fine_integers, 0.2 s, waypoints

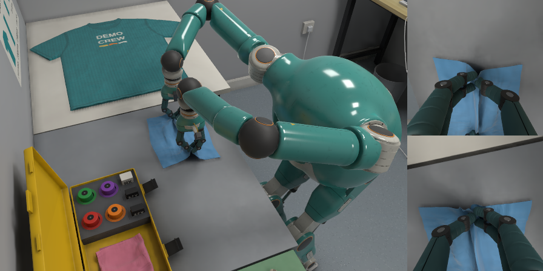R 387 -366 798, 1 0 -100, -97 26 -1, 0, tips 0 -7 146, 12 5 147, -12 5 146. L 423 -163 827, 0 1 -100, 98 -22 0, 0, tips 0 7 145, 12 -4 147, -12 -5 146. Base. Camera 789 584 1689, -35 -63 -70, -88 48 0
38681,-36625,79795,-19094,24829,-175,0,0,-658,14560,1151,478,14650,-1152,476,14641,42278,-16320,82671,-24475,-19661,-121,0,0,710,14537,1152,-413,14663,-1151,-523,14641,0,0,0

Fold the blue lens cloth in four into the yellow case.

38681,-36625,80395,-19183,24790,-69,0,0,1383,13423,1151,-959,13917,-1151,-1101,13881,42278,-16320,82871,-24397,-19761,-106,0,0,-1025,13608,1151,810,14055,-1152,643,14066,46,34,1
